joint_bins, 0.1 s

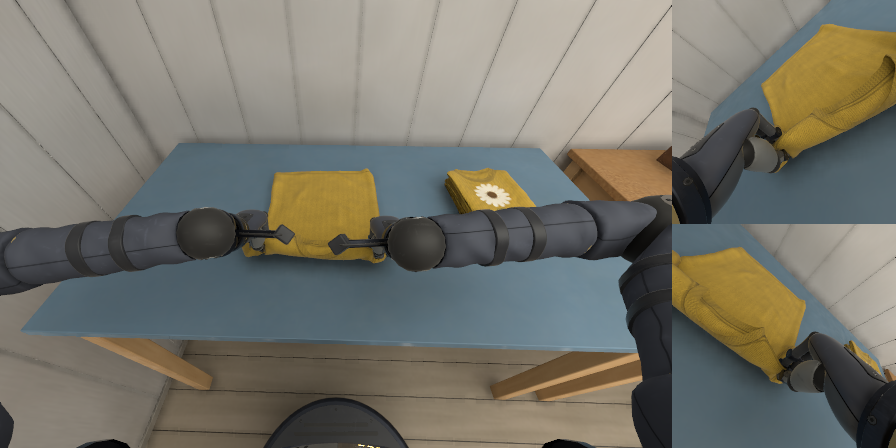R joints 82 39 -94 133 39 -90 94, 449 -88 52, 7 0 -100, 100 2 7, 0, tips 14 47 124, 23 53 126, 4 45 125, -13 47 122, -28 49 110. L joints 75 54 -87 133 38 -82 81, 470 162 48, 7 0 -100, -100 2 -7, 0, tips 10 -45 122, 22 -48 125, 4 -54 129, -12 -47 122, -28 -88 110. Torso joints 595. Base. Head 0 48. Camera 129 0 504, 67 0 -74, 0 -100 0

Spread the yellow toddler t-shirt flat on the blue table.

128 128 125 130 129 129 130 0 128 128 128 128 128 128 128 128 128 128 128 128 128 128 128 127 130 127 130 129 130 127 0 128 128 128 128 128 128 128 128 128 128 128 128 128 128 128 128 128 128 128 128 128
